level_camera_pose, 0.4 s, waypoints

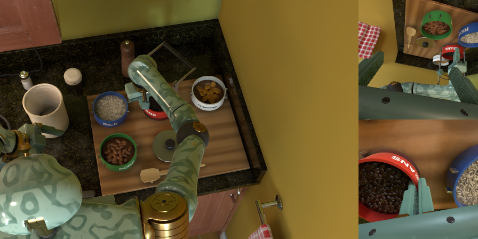R -47 1431 815, 0 100 0, -94 0 -35, 4. L -265 1233 539, 69 70 16, -22 -1 97, 110. Base. Camera 1489, 5 88 47, 100 -5 0
R488858454500600500406500465004 L434808385569570516478499597110 B500500500

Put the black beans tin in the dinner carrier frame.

R490858450501600500420501441000
